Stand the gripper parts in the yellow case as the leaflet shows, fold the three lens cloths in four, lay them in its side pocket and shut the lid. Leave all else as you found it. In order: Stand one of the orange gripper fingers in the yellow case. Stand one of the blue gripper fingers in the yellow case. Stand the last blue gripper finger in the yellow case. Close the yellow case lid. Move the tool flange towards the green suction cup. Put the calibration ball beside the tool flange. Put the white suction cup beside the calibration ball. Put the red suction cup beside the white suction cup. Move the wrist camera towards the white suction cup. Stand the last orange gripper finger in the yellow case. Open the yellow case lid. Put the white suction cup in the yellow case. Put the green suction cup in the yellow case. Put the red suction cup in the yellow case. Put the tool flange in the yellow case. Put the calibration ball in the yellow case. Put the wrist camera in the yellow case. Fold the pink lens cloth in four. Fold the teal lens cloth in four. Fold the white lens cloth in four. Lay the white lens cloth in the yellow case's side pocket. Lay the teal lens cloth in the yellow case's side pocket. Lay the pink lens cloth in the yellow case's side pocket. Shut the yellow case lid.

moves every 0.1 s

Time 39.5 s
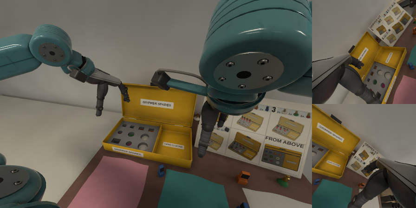C530 R532549299500600500559500581096t515488623i521606624m504606625e581507244 L463553338500600500440500420096t515512623i521394624m504394625e385524289 E537530

hold
E491503
E467512
E433524
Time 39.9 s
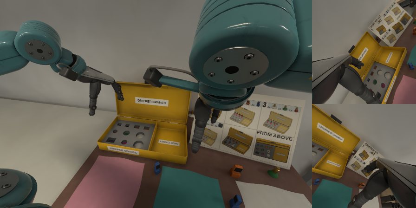C532 R526548301500600500553500585096t515488623i521606624m504606625e580506251 L454552335500600500447500415096t515512623i521394624m504394625e380524280 E532532

E401536
E378544
E370547
E377544
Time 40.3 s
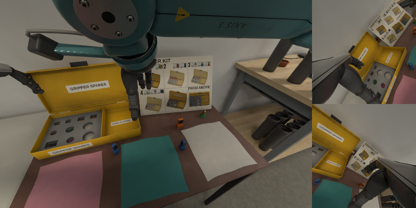C542 R485544306500600500504500600096t515488623i521606624m504606625e557502288 L406548299500600500496500400096t515512623i521394624m504394625e369519215 E503543

E400536
E435524
hold
hold
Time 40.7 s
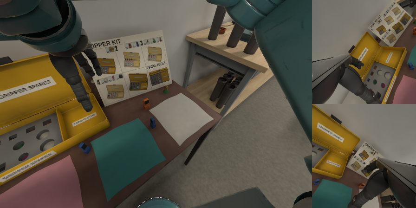C548 R463542299500600500475500597096t515488623i521606624m504606625e537500303 L390546271499600500524500403096t515512623i521394624m504394625e377517179 E486549

hold
hold
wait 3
E510501
E534503
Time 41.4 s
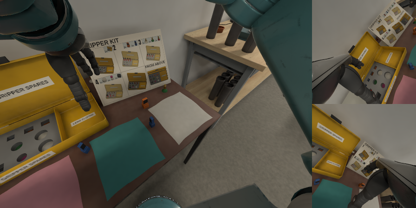C549 R463542299500600500476500597096t515488623i521606624m504606625e537500303 L390546271499600500524500403096t515512623i521394624m504394625e377517180 E486549

E567506
E600510
E624512
E635514
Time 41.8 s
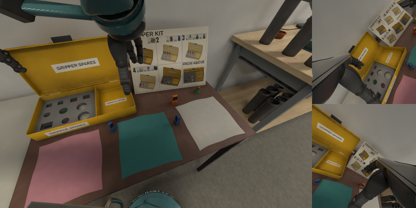C551 R492541309500600500513500599096t515488623i521606624m504606625e562499285 L413545309500600500487500401096t515512623i521394624m504394625e368516228 E508551

E632513
E616512
E588509
E553505
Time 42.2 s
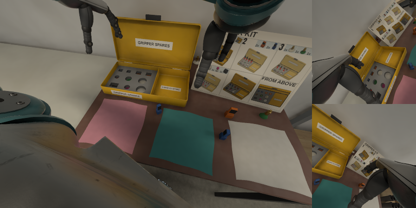C554 R533540303500600500561500579096t515488623i521606624m504606625e582498248 L465544344500600500439500421096t515512623i521394624m504394625e386515296 E538554

hold
hold
hold
hold
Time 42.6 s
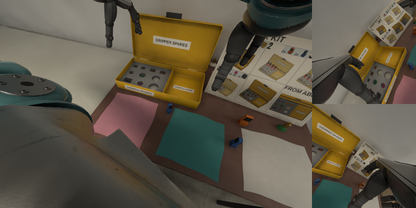C554 R539540300500600500568500574096t515488623i521606624m504606625e583498240 L475544346500600500432500426096t515512623i521394624m504394625e392515306 E543554

hold
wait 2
Le501511507
Le503521514
Le504524516
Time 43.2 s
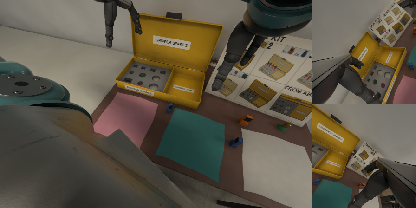C554 R539540300500600500568500574096t515488623i521606624m504606625e583498240 L475543346500600500432500426096t515512623i521394624m504394625e393519309 E543554

Le505520514
Le505518512
Le505514510
Le505512509
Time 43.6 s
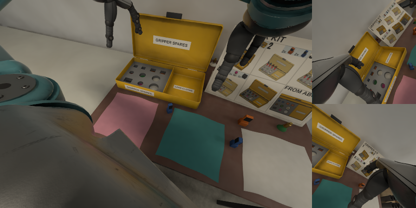C554 R539540300500600500568500574096t515488623i521606624m504606625e583498240 L475544346500600500432500426096t515512623i521394624m504394625e394527314 E543554

Le504510507
Le504508506
hold
Le503507506
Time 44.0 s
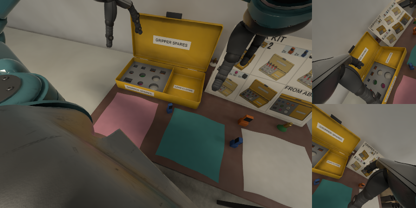C554 R539539300500600500568500574096t515488623i521606624m504606625e583497240 L475543346500600500432500426096t515512623i521394624m504394625e396530316 E543554

hold
Le502506505
hold
R504501499t500504501i500496501m500496500e503497496 L505501499t500496501i500504501m500504500e505504506
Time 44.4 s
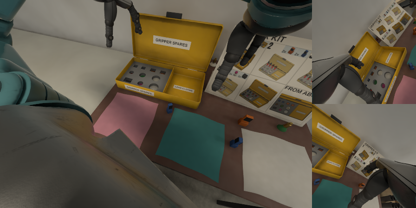C554 R540539300500600500568500574096t515488623i521605624m504606625e583497240 L475543346500600500432500426096t515512623i521395624m504394625e397532318 E543554

R515502496500499500500t500510501i500490501m500490500e510492486 L514506497500499500500t500490501i500510501m500510500
R528504493500498500500t500511501i500488501m500488500e520495479 L526509496500498500500t500489501i500512501m500512500
R539506490500498500500t500513500i500488500m500488500 L536513494500496500500t500487500i500512500m500512500
R545507489500498500500t500512500i500489500m500488500 L542515493500496500500t500488500i500511500m500512500
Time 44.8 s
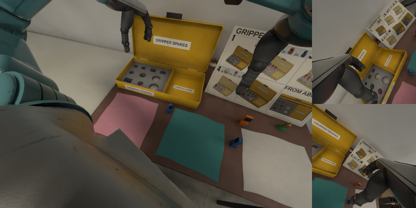C554 R552542297500600500566500575073t515503624i521590626m504592625e591497233 L488548345500600500435500424073t515497624i521410626m504409625e403531324 E543554

R547507489500497500500t500512500i500489500m500488500 L544517493500496500500t500488500i500511500m500512500
R547507489500497500500t500513500i500489500m500488500 L544516493500496500500t500487500i500511500m500512500
R547507488499497500500t500506500i500494500 L544516493500496500500t500494500i500506500
R547507488500497500500t500507499i500496499m500498499 L544516492500496500500t500493499i500504499m500502499
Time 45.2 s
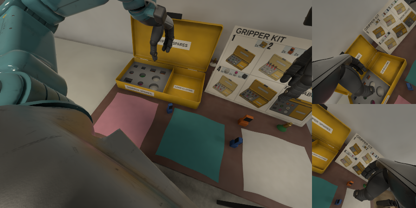C554 R573545292500600500562500578048t515515624i521578626m504578625e604503220 L507555342499600500440500420048t515485624i521422626m504422625e420527336 E543554

R547507488500497500500t500498500i500498500m500499500 L543516491500496500500t500502500i500501500m500501500e546495519
R547507488500498500500t500503500i500496500m500496500 L543515488500497499500t500497500i500504500m500504500e547493514
R547507489500498500500t501510499i500493500m500496500e517520469 L542514486500497499500t500490499i500507500m500504500
R546506488500497500500t500501500i500499500m500499500 L542513483500497500500t500499500i500501500m500501500
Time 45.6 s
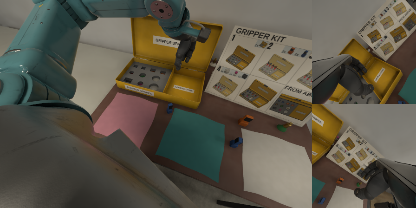C554 R593548288500600500559500581037t516522624i521573625m504575625e613511206 L525561336500600499444499417037t515478624i521427625m504425625e441525343 E543554

R546509487t500504500i500497500m500498500 L541513481501498500500t500496500i500503500m500502500
R546510487500499499500t499497500i500502500m500499500 L541513481501498499500t500503500i500499500m500501500
R544513485500499499500i500501500 L541513481500498499500t500501500
R543514483t500498500 L541512480500498500500
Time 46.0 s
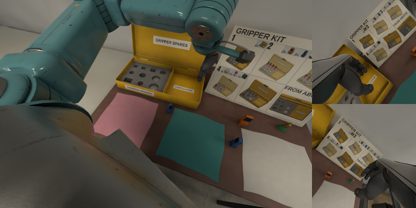C554 R612552281500600500557500582040t515519624i521574625m504574625e617518193 L543567328500600500447500415039t515480624i521426625m504426625e463525344 E543554

R542516482 L541512480500498500500i500499500e548497490
R542516483 L541512480500498499500e545495487
R542517483 L541512481500498499500e543499485
R542517482 L541513481500498500500
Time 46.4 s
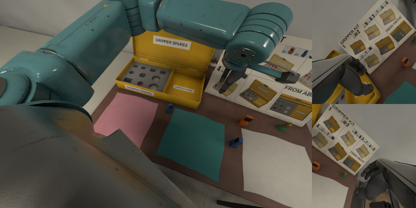C554 R630559274500600500557500582040t515519624i521574625m504574625e618524183 L561572320500600499450499414040t515480624i521426625m504426625e483524339 E543554

R543516482 L541513481501498500500
R543516482 L541513480501498499500
R542516482 L541512480500498499500
R540516483 L540512481500498499500e536506472
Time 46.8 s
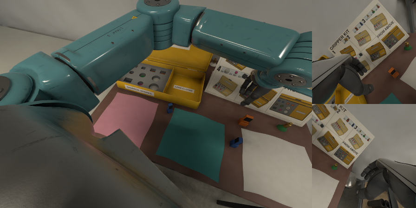C554 R648566267500600500557500582040t515519624i521574625m504574625e618529177 L578578311499600500453499412040t515480624i521426625m504426625e501528329 E543554

R537515485 L537511483500498499500e531504472
R532512487 L531509485e527507474
R525509490 L524507489500499499500e519510480
R517506493 L516505493
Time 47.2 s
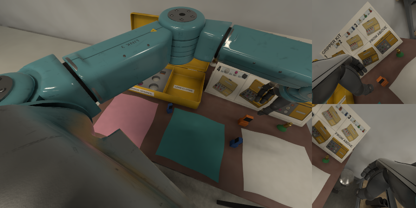C554 R661571262500600500557500582040t515519624i521574625m504574625e618531176 L590581306499600500455499411040t515480624i521426625m504426625e513531318 E543554

R507503497 L507502497
R501501499500500500500
hold
hold
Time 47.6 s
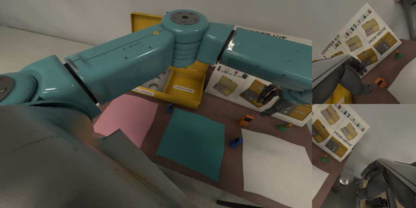C554 R662571261500600500557500582040t515519624i521574625m504574625e618531176 L591582305500600500455500411040t515480624i521426625m504426625e514532316 E543554

L502505502500499500500t500497500i500504500m500504500
L503511503500498500500t500492499i500506499m500502500
L504518504500498500500t500499500i500502500
L505521505501497500500t500494499i500504499m500502499
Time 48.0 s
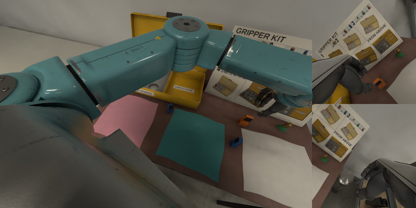C554 R662571261500600500557500582040t515519624i521574625m504574625e618531176 L593587307500600500457500410032t515476624i521430625m504428625e515534315 E543554

L506522505501497500500t501484496i500511497m500507498
L505522504500498500500t500499500i500501500m500501500
L503523503500499499500t500507501i500495501m500499501e501521497
L502523502500499499500t499510502i500493502
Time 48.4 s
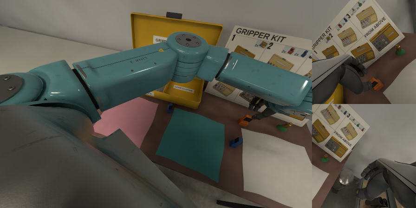C554 R662571261500600500557500582040t515519624i521574625m504574625e618531176 L595597308500600500460500408028t515474623i521431625m504430625e516541313 E543554

L501522501t500505501
L500519500
L500515500
L500511500
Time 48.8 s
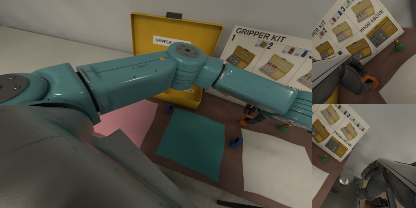C554 R662571261500600500557500582040t515519624i521574625m504574625e618531176 L595604308500600500460500408032t515477624i521429625m504430625e516546312 E543554

L500506500e500507499
Le500505499
hold
hold
Lt500497500i500503500m500502500
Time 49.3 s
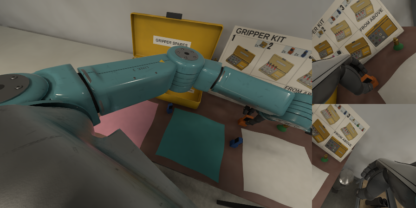C554 R662571261500600500557500582040t515519624i521574625m504574625e618531176 L595605309500600500460500408032t515477624i521429625m504430625e516548312 E543554

Lt500495500i500505500m500504500
Li500505500m500504500
Lt500496500i500505500m500504500
Lt500497500i500505500m500504500
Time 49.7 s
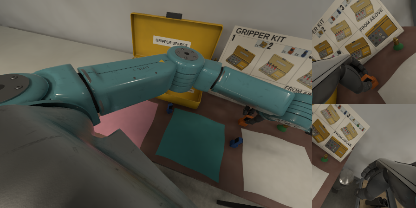C554 R662572261500600500557500582040t515519624i521574625m504574625e618531176 L595605309500600500460500408022t515472624i521435625m504434625e516548312 E543554

Lt500497500i500505500m500504500
Lt500497500i500505500m500504500
Lt500497500i500505500m500504500
Lt500496500i500506500m500504500
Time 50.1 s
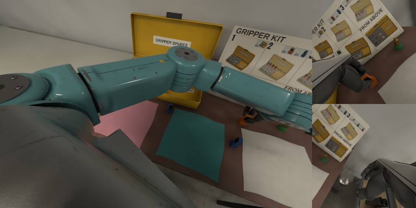C554 R662572261500600500557500582040t515519624i521574625m504574625e618531176 L595605309500600500460500408014t515469624i521441626m504440625e516548312 E543554

Lt500501500i500501499m500505500
Li500500499m500505500
Lt500493498i500506498m500500499
Lt501485496i499510497m500500498
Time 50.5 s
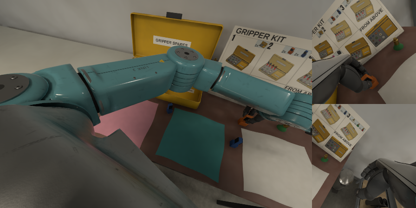C554 R662572261500600500557500582040t515519624i521574625m504574625e618531176 L595605309500600500460500408012t515470624i521443625m504443625e516548312 E543554

L500500500t501481494i499512496m500502498
Lt502483495m500504498
hold
Lm500505498
hold
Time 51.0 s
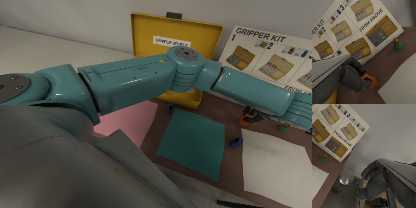C554 R662572261500600500557500582040t515519624i521574625m504574625e618531176 L595605309500600500460500408010t515468624i521443625m504441625e516548312 E543554

hold
L500488500
L500476500
L498464501
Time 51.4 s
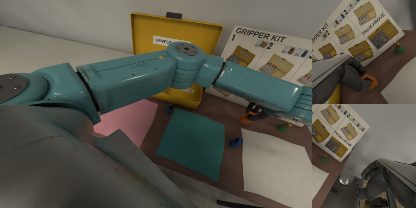C554 R662572261500600500557500582040t515519624i521574625m504574625e618531176 L595599309500600500460500408010t515468624i521443625m504442625e516546312 E543554

L494459504
L483465512
L472476520500499501500e478486528
L466485526e471490532
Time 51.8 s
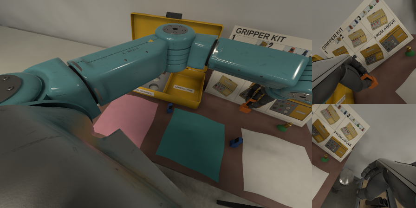C554 R662571261500600500557500582040t515519624i521574625m504574625e618531176 L586585315500600501461501408010t515468624i521443625m504442625e511539320 E543554

L464490527e467494531
L462493527e464497530
R500500500 L462494527e463497527
L462494527e462497524
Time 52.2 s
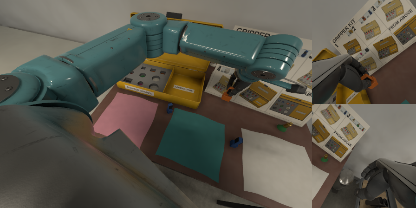C554 R662571261500600500557500582040t515519624i521574625m504574625e618532176 L570582326500600501461501408010t515468624i521443625m504442625e496537333 E543554

L463493527e461497521
L463493527499499501500e460497519
L463493528e460497516
L463494529e457497514
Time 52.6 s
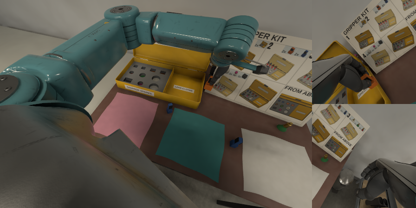C554 R662571261500600500557500582040t515519624i521574625m504574625e618531176 L554579338500600500461500408010t515468624i521443625m504442625e478536341 E543554

L464495530
L465497531500499500500
L466499532
L467501533500498501500t504484496i499512496m500504499
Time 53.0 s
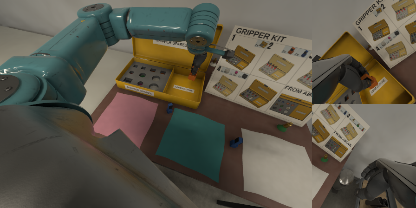C554 R662571261500600500557500582040t515519624i521574625m504574625e618531176 L539578351500600500462500407010t515468624i521443625m504442625e460536345 E543554

L468501533
L468501533500498500500e462498499
Re499497500 L467501534e463497497
L467501534500499500500e466499495
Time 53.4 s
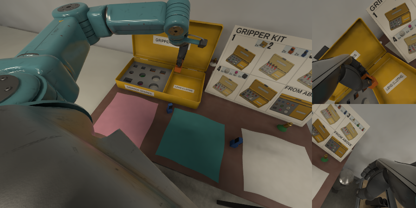C554 R662571261500600500557500582040t515519624i521574625m504574625e618531176 L525578366500600500464500407010t516467625i521443626m504442625e444536344 E543554

L467501534500499500500e469500494
L468502533500498500500e473501494
L470505532e475501493
L478515526t502485495i499513495
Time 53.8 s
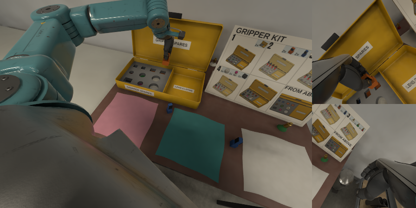C554 R662571261500600500557500582040t515519624i521574625m504574625e618531176 L512580379500600500466500406010t516467625i521443626m504442625e432536341 E543554

L487524518
L495526510
L499520506
L500511502
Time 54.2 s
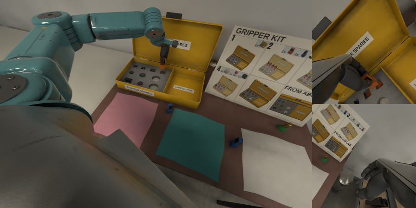C554 R662572261500600500557500582040t515519624i521574625m504574625e618531176 L509590383500600500466500406010t515468625i521443626m504442625e430539340 E543554

hold
L500501500
hold
L500501500
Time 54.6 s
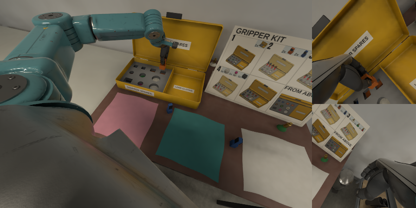C554 R662572261500600500557500582040t515519624i521574625m504574625e618531176 L510590384500600500466500406010t515468625i521443626m504442625e430539341 E543554

L500505501500499499500
L500510501500499498500
L500513502500499497500
L500513502501499497500
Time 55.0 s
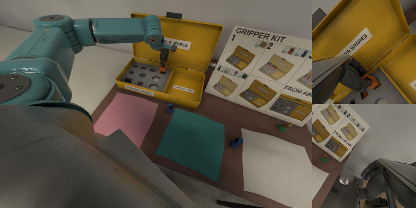C554 R662572261500600500557500582040t515519624i521574625m504574625e618531176 L510595384503600500467501405010t515468625i521443626m504442625e430541340 E543554

L500513502501499497500
L500512502500499498500
L499508502500499499500
hold
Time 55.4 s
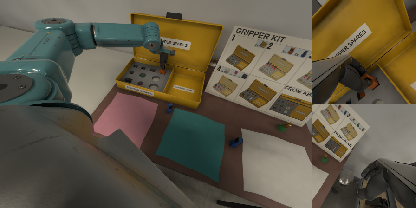C554 R662572261500600500557500582040t515519624i521574625m504574625e618531176 L510599385505600501469502405010t516468625i521443626m504442625e429542340 E543554

hold
hold
L500501500
L501502500t501485495i499513495m501503499
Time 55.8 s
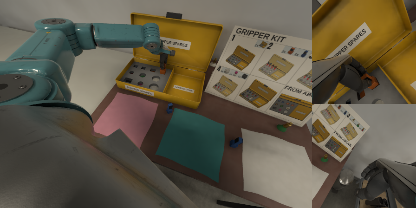C554 R662572261500600500557500582040t515519624i521574625m504574625e618531176 L510599385505600501469502405010t515468625i521443626m504442625e429542340 E543554

L501504500
L500505500
L500505500
L500504500
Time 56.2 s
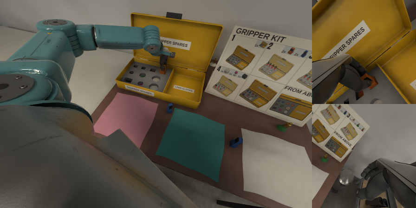C554 R662572261500600500557500582040t515519624i521574625m504574625e618531176 L510601385505600501469502405010t515468624i520443626m505442625e429543340 E543554

L500504500500500499500
L500504500
L500504501
L500505501
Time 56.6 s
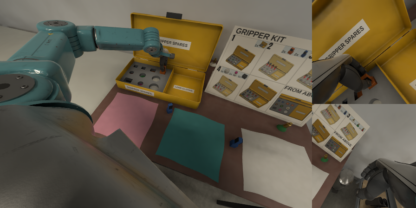C554 R662572261500600500557500582040t515519624i521574625m504574625e618531176 L510602385506600501469503405010t515468624i520444626m505442625e429544340 E543554

L500506500
L500500500
hold
L500500501
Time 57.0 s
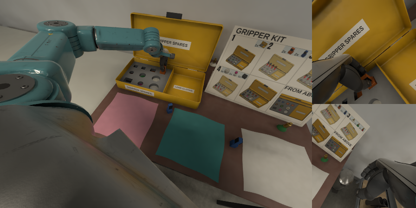C554 R662572261500600500557500582040t515519624i521574625m504574625e618531176 L510602385506600501469502405010t515468624i520444626m505442625e429544340 E543554

hold
hold
hold
L499501501
L498501501
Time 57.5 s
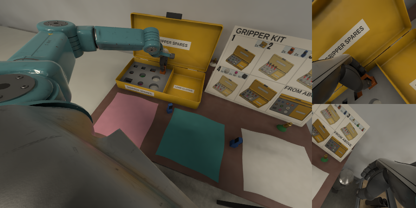C554 R662572261500600500557500582040t515519624i521574625m504574625e618531176 L510602385506600501469503405010t515468624i520444626m505442625e429544340 E543554

L498502501
hold
L499503501
hold
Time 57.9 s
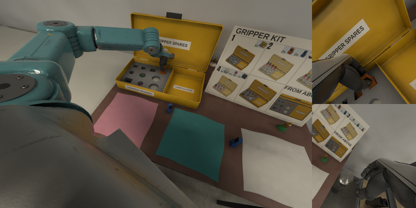C554 R662572261500600500557500582040t515519624i521574625m504574625e618531176 L510602385506600501469503405010t515468624i520444626m505442625e429544340 E543554

hold
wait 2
L499504501
hold
L498503501
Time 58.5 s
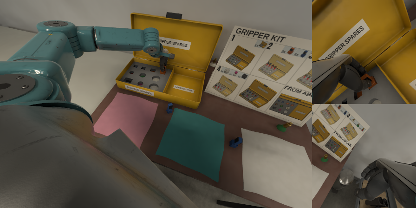C554 R662572261500600500557500582040t515519624i521574625m504574625e618531176 L510602385506600501469503405010t515468624i520444626m505442625e429544340 E543554

hold
hold
L500500501500500500500
hold
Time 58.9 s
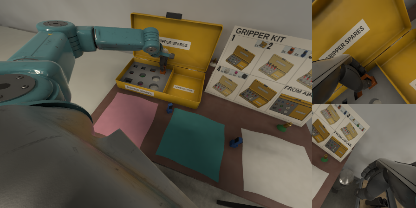C554 R662572261500600500557500582040t515519624i521574625m504574625e618531176 L510602385506600501469503405010t515468624i520444626m505442625e429544340 E543554

hold
L500501500
L500500500
hold
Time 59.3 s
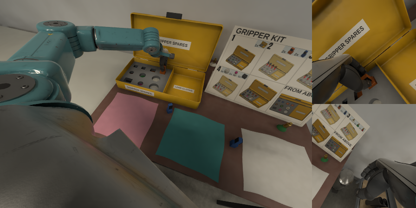C554 R662572261500600500557500582040t515519624i521574625m504574625e618531176 L510602385506600501469503405010t515468624i520444626m505442625e429544340 E543554

hold
hold
hold
Lt501492498i500507498m500501500
Lt501500500i500501500m500501500
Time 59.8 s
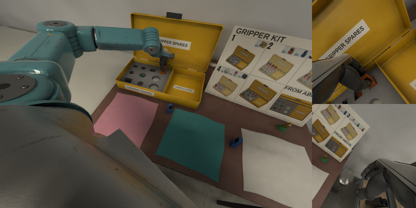C554 R662571261500600500557500582040t515519624i521574625m504574625e618531176 L510602385506600501469503405011t515469625i520443626m505442626e429544340 E543554

Lt500501500i500499500m500499500
Lt500501500i500499500m500498500
Lt500501500i500498500m500497500
Lt500502500i500497500m500497500
